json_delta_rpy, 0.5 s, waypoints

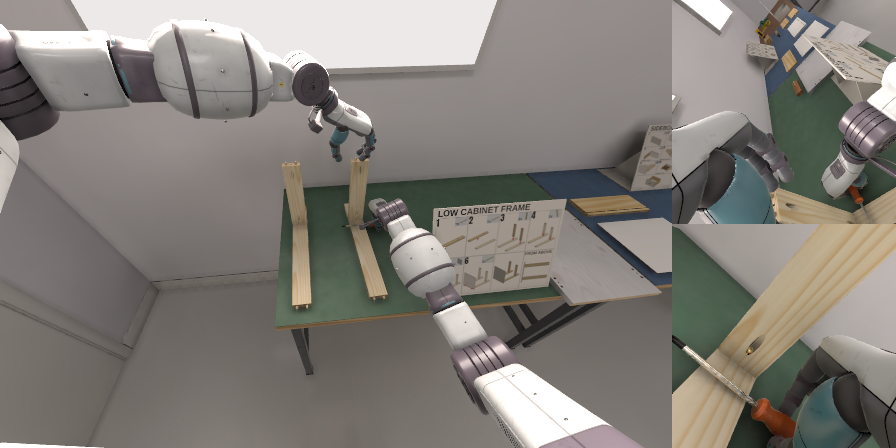R 828 -142 824, 21 -13 -97, 97 17 19, 10, tips 22 36 151, 23 80 153, 9 54 91. L 758 -16 1176, 29 6 -96, -28 96 -3, 47, tips 21 -24 153, 34 -92 154, 9 -92 154. Base. Head 2 46. Camera 125 3 1538, 70 3 -72, 4 -100 0

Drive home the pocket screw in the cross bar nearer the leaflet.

{"right": {"position": {"x": 0.6, "y": -0.3, "z": 0.4}, "rotation": {"roll": 0.0, "pitch": -0.3, "yaw": 0.0}, "grip": 0.22, "thumb": {"thumb_x": -0.6, "thumb_y": -11.3, "thumb_z": 2.6}, "index": {"index_x": -1.9, "index_y": 9.3, "index_z": 2.7}, "middle": {"middle_x": 0.0, "middle_y": -0.3, "middle_z": 2.0}}, "left": {"position": {"x": 0.3, "y": -0.1, "z": 0.6}, "thumb": {"thumb_x": 0.2, "thumb_y": 0.1, "thumb_z": 0.0}, "index": {"index_x": 0.0, "index_y": -0.3, "index_z": 0.3}, "middle": {"middle_x": 0.0, "middle_y": 0.2, "middle_z": -0.2}}, "base": {"forward": 0.1, "left": 0.1, "turn_left": 0.0}}
